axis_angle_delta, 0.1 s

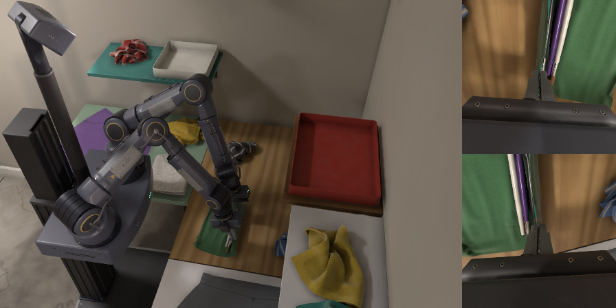R 509 -1 803, 24 -2 -97, 97 -5 24, 2. L 517 126 802, 24 -1 -97, -97 6 -24, 2. Base. Camera 681 -927 2154, -13 70 -70, 99 16 -2

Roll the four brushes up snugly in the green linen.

right position: -1.0 0.0 -0.4; rotation: -0.09 -1.00 0.00 3.1; gripper: 0.4
left position: -1.2 0.1 -0.5; rotation: -0.03 -1.00 0.00 2.6; gripper: 0.4
base: 0.0 0.0 0.0
